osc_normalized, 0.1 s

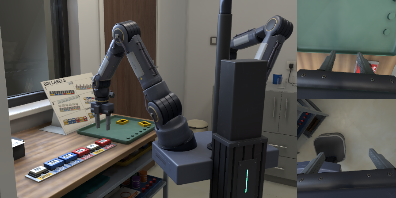R 338 -290 223, 0 0 -100, 0 -100 0, 110. L 376 395 64, -1 0 -100, -79 -62 0, 53. Base. Camera -1039 678 523, 92 -34 -22, -34 -94 0

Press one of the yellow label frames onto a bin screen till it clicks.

[0.000, 0.000, 0.000, 0.000, 0.000, 0.000, -1.00, 0.131, -0.098, -0.002, 0.001, -0.003, 0.008, 0.04, 0.000, 0.000, 0.000]
